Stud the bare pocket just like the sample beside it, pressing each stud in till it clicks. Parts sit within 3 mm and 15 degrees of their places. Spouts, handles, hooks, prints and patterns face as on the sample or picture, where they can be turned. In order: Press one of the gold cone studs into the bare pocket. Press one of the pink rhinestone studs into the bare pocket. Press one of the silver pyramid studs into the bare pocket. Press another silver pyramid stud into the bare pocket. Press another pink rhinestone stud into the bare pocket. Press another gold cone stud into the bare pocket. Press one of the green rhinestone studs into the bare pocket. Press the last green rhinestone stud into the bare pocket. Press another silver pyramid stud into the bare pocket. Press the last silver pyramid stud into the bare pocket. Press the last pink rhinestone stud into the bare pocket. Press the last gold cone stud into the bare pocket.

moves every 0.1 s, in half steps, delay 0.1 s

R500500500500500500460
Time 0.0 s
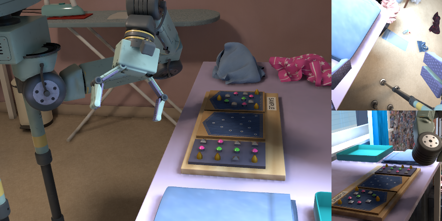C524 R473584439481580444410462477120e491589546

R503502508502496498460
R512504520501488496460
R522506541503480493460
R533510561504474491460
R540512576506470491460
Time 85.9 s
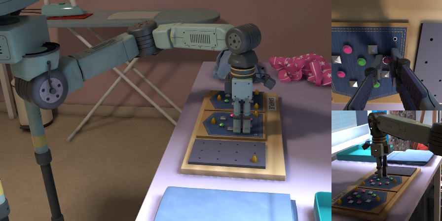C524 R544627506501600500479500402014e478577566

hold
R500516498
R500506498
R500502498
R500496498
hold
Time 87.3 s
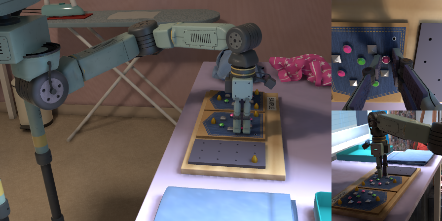C524 R544626505500600500479500402020e478576566

R500486500
R500476498
R501472492
R500474476500500500505
R500480453
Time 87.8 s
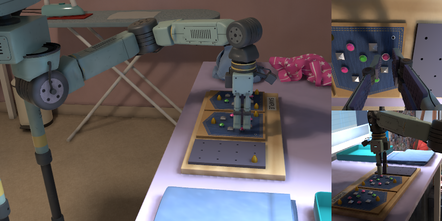C524 R544621504500600500479500402020e479573564

R501486429
R502494412
R502498398e538500432
R501500394e538504428
R500502400
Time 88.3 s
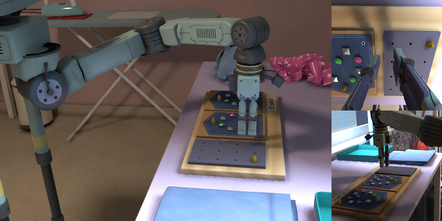C524 R545618483500600500479500402025e488572549

R501504414
R502506435
R501508459
R500506480
hold
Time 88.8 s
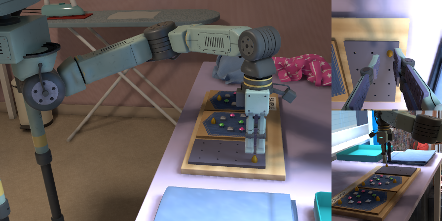C524 R545620466500600500479500402025e492572537

R500500498
hold
hold
R500516500
R500528500
R500532500
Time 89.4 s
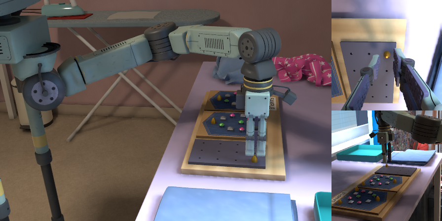C524 R545622465500600500479500402025e492573538

R500522500
R500514500
R500508500500500500475
hold
hold
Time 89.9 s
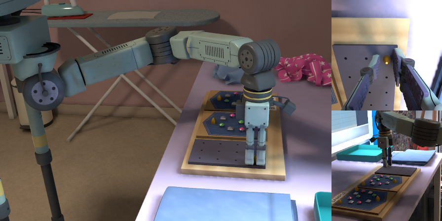C524 R545626465500600500479500402025e493575538

R500498500
hold
hold
R500498500
R500490500
R500478502
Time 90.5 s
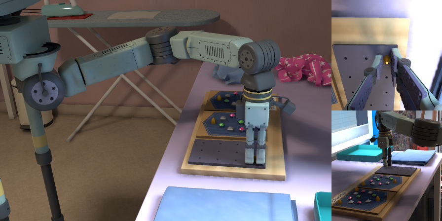C524 R545626465500600500479500402013e493575538

R501470506
R503468514
R508474531
R511480551
R515490570
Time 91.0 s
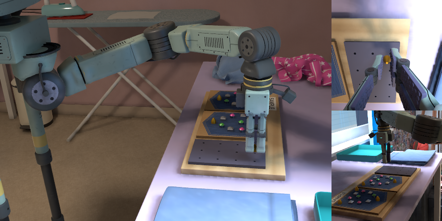C524 R546619470500600500479500402013e491571541

R517494584
R520498590
R520502586
R517506582
R515508569
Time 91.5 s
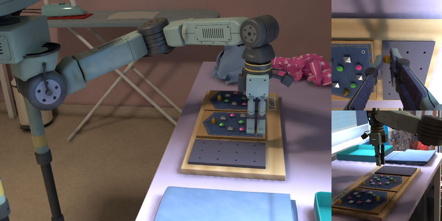C524 R550618491500600500479500402013e485572554

R510510545
R507510525
R503506514
hold
hold
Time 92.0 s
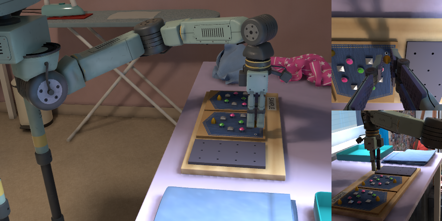C524 R552620501500600500479500402013e483573557

hold
R504514497
R504528497
R504530497
R500522498
R500520498
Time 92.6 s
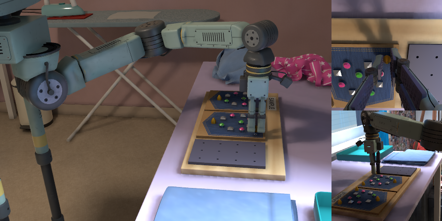C524 R553624500500600500479500402013e484575557

R500522500
R500522500
R500526498
R502528498
hold
